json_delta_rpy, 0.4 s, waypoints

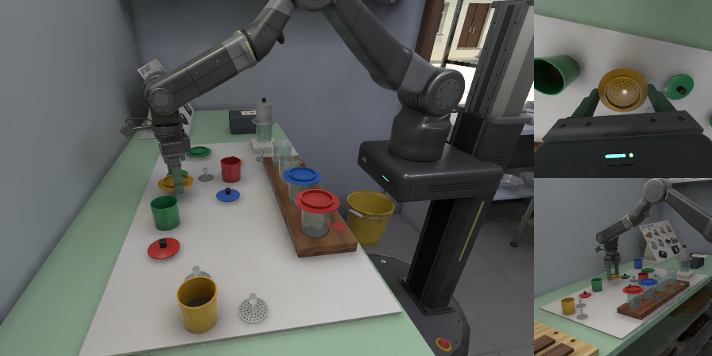R 738 26 57, 0 0 -100, 27 -96 0, 86. Base. Camera 620 716 409, -15 -87 -46, -99 16 1

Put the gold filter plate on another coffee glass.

{"arm": {"position": {"x": -78.2, "y": -29.4, "z": 39.8}, "rotation": {"roll": 0.0, "pitch": 0.1, "yaw": 0.0}, "grip": 0.69}}
